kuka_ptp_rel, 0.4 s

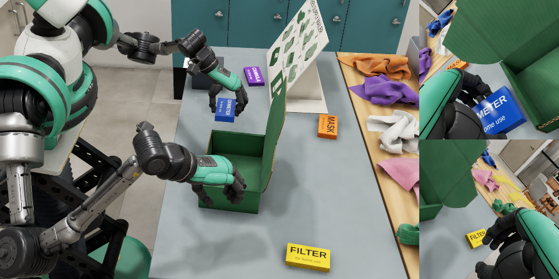R joints 20 49 17 122 71 -85 -8, 473 -306 1024, 18 10 -98, 85 49 20, 26, tips 15 27 124, 21 67 125, 5 68 125, -12 68 122, -27 70 109. L joints 39 46 -32 129 35 -93 45, 470 164 927, 0 -1 -100, -100 7 0, 50, tips 15 -12 124, 21 -77 126, 4 -77 126, -13 -77 121, -28 -75 109. Torso joints 234. Base. Camera 498 -1047 1719, -5 80 -60, 100 8 2

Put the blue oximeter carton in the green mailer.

R: GRIP(25.4)
L: PTP_REL {A1 9.65, A2 -16.81, A3 -12.00, A4 -9.04, A5 -9.72, A6 -6.36, A7 4.26}
L: GRIP(35.6)
L: SET_thumb({thumb_x 1.1, thumb_y 0.0, thumb_z 0.0})
L: SET_index({index_x -0.9, index_y 0.8, index_z -1.2})
L: SET_ring({ring_x -0.1, ring_y -1.2, ring_z 0.4})
